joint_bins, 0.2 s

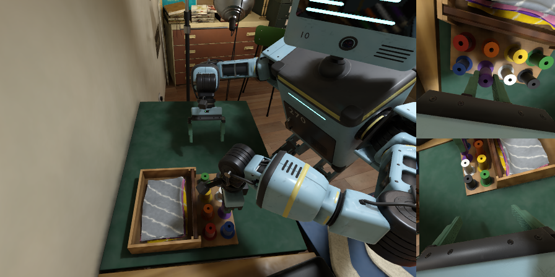R joints 95 49 -56 120 83 -75 -5, 491 -128 101, 20 53 -83, 93 -36 0, 110. L joints 131 28 -101 93 97 -83 42, 547 125 68, 0 0 -100, -37 -93 0, 29. Torso joints 321. Base. Camera 760 344 643, -36 -61 -70, -89 45 6

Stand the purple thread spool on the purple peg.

128 128 128 128 128 128 128 255 127 128 128 128 127 129 128 0 128 128 128 128
